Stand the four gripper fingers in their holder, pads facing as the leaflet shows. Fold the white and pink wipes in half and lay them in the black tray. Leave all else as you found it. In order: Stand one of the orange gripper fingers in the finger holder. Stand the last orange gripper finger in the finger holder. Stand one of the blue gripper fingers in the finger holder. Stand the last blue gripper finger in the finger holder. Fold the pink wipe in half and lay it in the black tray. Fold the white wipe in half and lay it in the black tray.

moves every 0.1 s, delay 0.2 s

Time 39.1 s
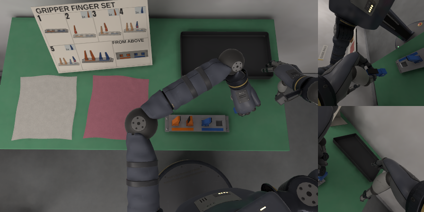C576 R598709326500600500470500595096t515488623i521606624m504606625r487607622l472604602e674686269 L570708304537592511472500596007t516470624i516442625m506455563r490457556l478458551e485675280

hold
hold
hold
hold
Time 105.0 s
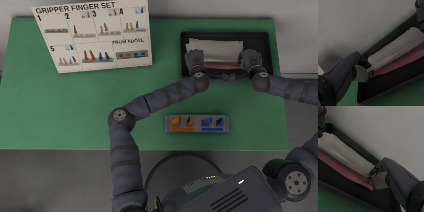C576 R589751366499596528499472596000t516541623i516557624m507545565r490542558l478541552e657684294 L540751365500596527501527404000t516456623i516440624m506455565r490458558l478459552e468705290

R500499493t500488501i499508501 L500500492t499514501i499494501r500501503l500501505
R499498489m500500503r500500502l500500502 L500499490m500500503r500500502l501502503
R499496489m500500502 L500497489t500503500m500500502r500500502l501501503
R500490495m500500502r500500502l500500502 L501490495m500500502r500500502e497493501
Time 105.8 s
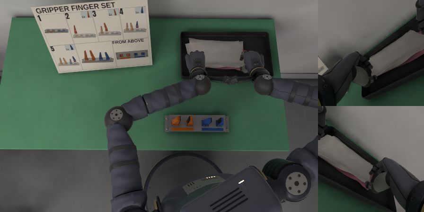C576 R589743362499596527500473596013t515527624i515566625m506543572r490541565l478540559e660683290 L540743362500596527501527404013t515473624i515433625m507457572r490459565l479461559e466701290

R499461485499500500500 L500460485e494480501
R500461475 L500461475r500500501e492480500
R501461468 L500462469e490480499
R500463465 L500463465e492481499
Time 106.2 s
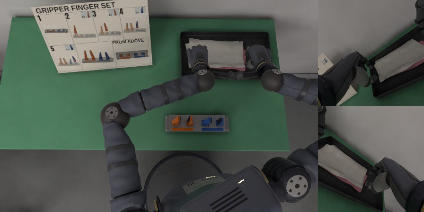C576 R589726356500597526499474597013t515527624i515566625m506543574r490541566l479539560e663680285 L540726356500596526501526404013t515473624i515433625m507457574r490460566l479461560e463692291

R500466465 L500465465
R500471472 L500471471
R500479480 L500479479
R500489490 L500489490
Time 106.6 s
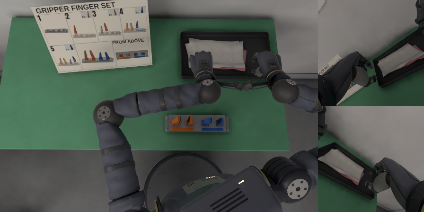C576 R589712342500597526499474597013t515527624i515566625m506543574r490541566l479539560e666681279 L540712342500596527501527404013t515473624i515433625m507457574r490460566l479461560e461685291

R500497497
hold
hold
Rt500495500i500505500 Lt500505500i500496500
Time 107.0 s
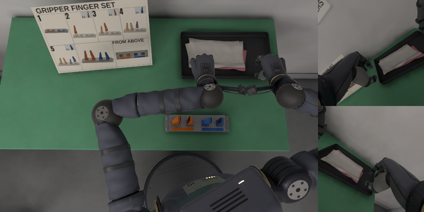C576 R589709339500597526499474597013t515527624i515566625m506543574r490541566l479539560e666680278 L540709339500596526501526404013t515473624i515433625m507457574r490460566l479461560e461683290

Rt500487500i500513500 L500500499t500513500i500487500
Rt500480500i500521500 Lt500521500i500480500
Rt500476500i500524500 Lt500525500i500476500
Rt500478500i500519500 Lt500522500i500480500
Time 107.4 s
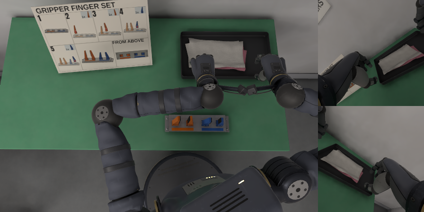C576 R589709339500597526499474597032t515515624i515580625m506543574r490541566l479539560e666680278 L540709339500597526501526404032t515485624i515420626m507457574r490460566l479461560e461683290

Ri500513500 Li500487500
hold
hold
hold
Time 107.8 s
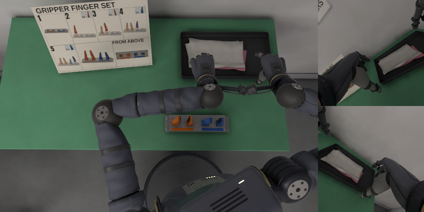C576 R589709339500597526499474597064t515493624i515601625m506543574r490541566l479539560e666680278 L540709339500597526501526403064t515507624i515400625m507457574r490460566l479461560e461683290

hold
hold
hold
hold
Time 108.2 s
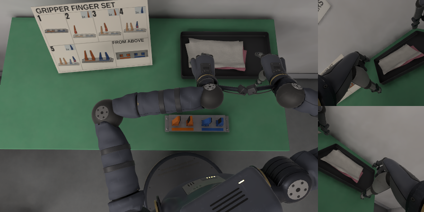C576 R589709339500597526499474597065t515493624i515601625m506543574r490541566l479539560e666680278 L540709339500597526501526403064t515507624i515401626m507457574r490460566l479461560e461683290

hold
hold
hold
hold
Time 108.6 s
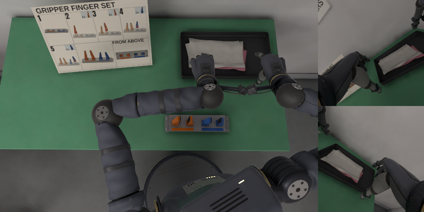C576 R589709339500597526499474597065t515493624i515601625m506543574r490541566l479539560e666680278 L540709339500597526501526403064t515507624i515401626m507457574r490460566l479461560e461683290

done
